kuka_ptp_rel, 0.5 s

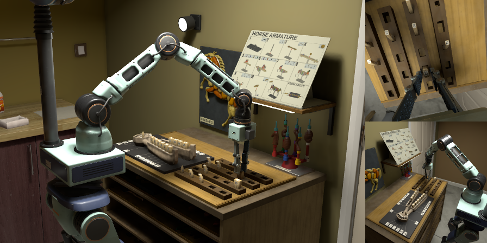R joints 8 49 -27 86 26 52 43, 538 -248 75, 0 0 -100, 100 6 0, 28. Torso joints 407. Base. Camera -711 -1538 767, 57 77 -27, 80 -60 1

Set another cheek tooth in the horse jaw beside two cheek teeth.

PTP_REL {A1 0.58, A2 1.04, A3 0.94, A4 0.07, A5 0.14, A6 -1.39, A7 -1.87}
GRIP(0.0)
